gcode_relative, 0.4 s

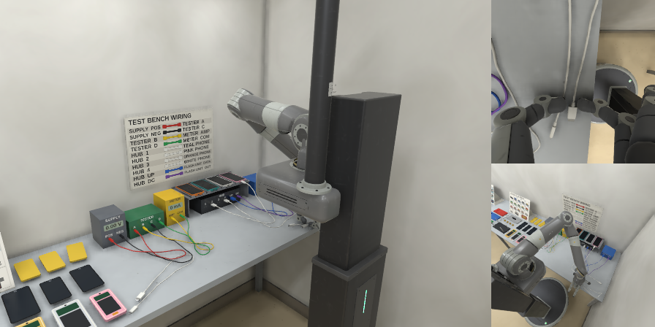R 283 -299 4, -1 0 -100, -100 5 1, 16, tips 0 -23 156, 30 123 159, 0 17 159, -30 119 162. Base. Camera -559 854 721, 71 -64 -30, -67 -74 1

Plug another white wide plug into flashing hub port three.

G91 G1 X-0.9 Y0.8 Z0.6 A0.0 B0.0 C0.0 S14.8
M100 (thumb) 0.0 -0.9 1.1
M100 (middle) 0.0 -4.3 0.7
